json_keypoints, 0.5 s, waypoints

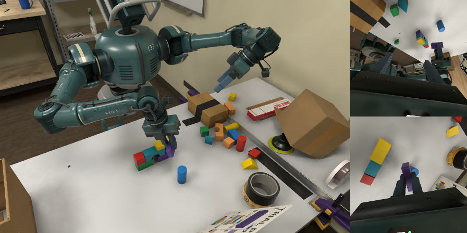R 499 -66 153, 13 27 -95, 65 70 29, 16. L 455 165 302, -35 -51 -79, 66 -73 18, 84. Base. Camera 999 -353 744, -67 41 -63, 52 85 0
{"right": {"points": [483.8, -98.7, 267.3, 487.5, -78.4, 147.7, 511.0, -53.2, 158.2]}, "left": {"points": [496.7, 226.1, 397.0, 489.0, 127.3, 311.6, 420.2, 203.4, 293.3]}, "base": [0.0, 0.0, 0.000]}

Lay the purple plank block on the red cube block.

{"right": {"points": [423.8, -45.4, 346.1, 439.9, 14.8, 243.1, 448.4, 28.9, 254.6]}, "left": {"points": [504.0, 184.9, 397.8, 508.1, 83.1, 315.7, 412.9, 124.1, 326.3]}, "base": [-0.1, 0.0, 0.000]}
